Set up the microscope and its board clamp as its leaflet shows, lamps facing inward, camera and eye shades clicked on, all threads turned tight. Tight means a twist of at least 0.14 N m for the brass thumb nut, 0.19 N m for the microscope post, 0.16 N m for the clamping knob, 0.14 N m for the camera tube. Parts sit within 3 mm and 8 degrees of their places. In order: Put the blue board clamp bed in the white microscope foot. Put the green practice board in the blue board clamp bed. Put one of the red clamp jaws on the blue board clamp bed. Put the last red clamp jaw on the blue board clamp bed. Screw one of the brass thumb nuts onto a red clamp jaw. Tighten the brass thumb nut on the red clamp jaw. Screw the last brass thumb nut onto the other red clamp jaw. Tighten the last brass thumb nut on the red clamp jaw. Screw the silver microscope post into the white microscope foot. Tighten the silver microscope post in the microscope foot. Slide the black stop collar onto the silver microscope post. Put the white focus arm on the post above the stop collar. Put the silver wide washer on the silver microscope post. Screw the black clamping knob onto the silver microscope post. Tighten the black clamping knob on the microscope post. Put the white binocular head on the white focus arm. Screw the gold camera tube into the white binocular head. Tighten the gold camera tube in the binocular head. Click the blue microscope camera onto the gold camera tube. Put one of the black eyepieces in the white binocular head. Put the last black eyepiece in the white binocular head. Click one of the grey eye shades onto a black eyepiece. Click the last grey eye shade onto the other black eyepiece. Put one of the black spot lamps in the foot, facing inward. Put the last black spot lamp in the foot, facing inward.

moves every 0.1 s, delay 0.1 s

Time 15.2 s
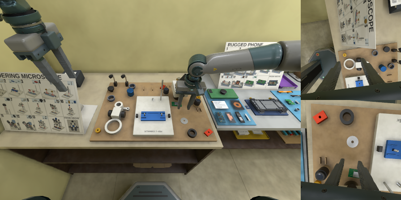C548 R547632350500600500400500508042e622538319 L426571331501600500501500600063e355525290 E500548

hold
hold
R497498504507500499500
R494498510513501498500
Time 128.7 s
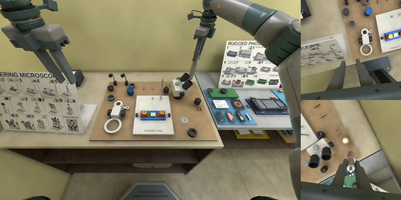C548 R563586407500600500557500582025e598534330 L427569331500600500599500489032e355523290 E500548

R439468503500474500500
R437474494501474500500
R436479486501474500500
R436486477501474500500e472490504
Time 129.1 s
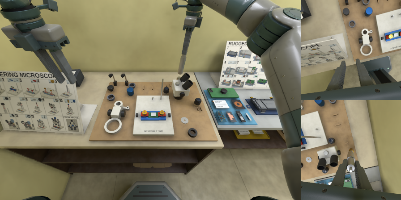C548 R544578407500600500532500595025e585529333 L427569331500600500599500489032e356523290 E500548

R437492471500473500500
R440497465500473501500
R443500461499474501500
R447504456499474501500
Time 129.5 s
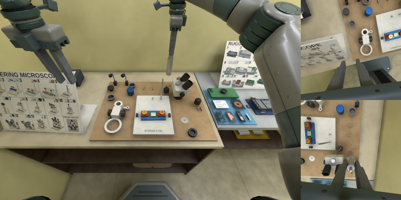C548 R523577396500600501500499600025e580527334 L427569331500600500599500489032e356523290 E500548

R452508451499474500500
R460513446500474500500
R468517442500474500500
R476522442499475501500
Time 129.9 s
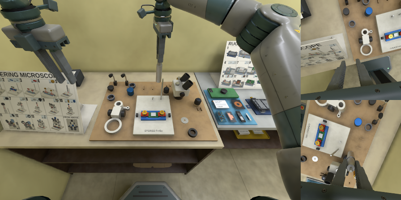C548 R510581380501600501472499596025e580529335 L427569331500600500599500489032e356523290 E500548

R482525446499476501500
R488528459499480501500
R493527474499485500500
R497521486499491500500
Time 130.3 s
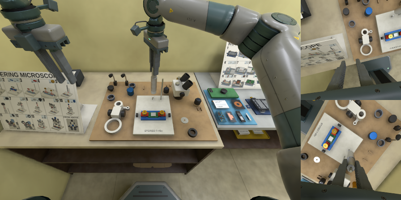C548 R505589369500600501454499589025e583534335 L427569332500600500599500489032e356523290 E500548

hold
hold
hold
hold
